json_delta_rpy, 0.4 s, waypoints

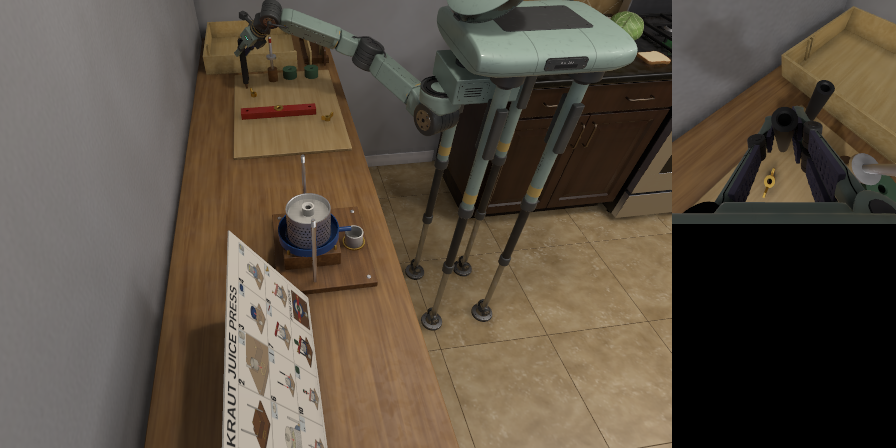R 851 -479 165, 50 -50 -71, -70 -71 0, 20. Base. Camera 743 1206 907, -11 -69 -71, -99 15 1

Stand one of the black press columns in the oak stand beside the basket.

{"arm": {"position": {"x": -5.8, "y": 37.3, "z": 38.4}, "rotation": {"roll": 0.1, "pitch": 0.0, "yaw": 3.7}, "grip": 0.08}}
